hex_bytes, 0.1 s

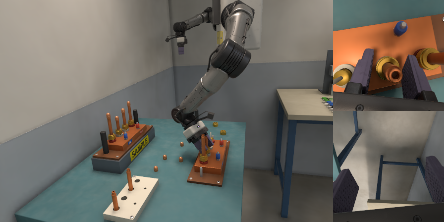R 101 105 1741, 0 100 0, 7 0 100, 94. L 131 443 869, 50 77 -40, -63 0 -78, 41. Base. Camera 519, -2 30 95, 100 8 0

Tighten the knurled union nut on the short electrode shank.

8008008008008008000008027FE7FA91C7FF6A8C72800800800
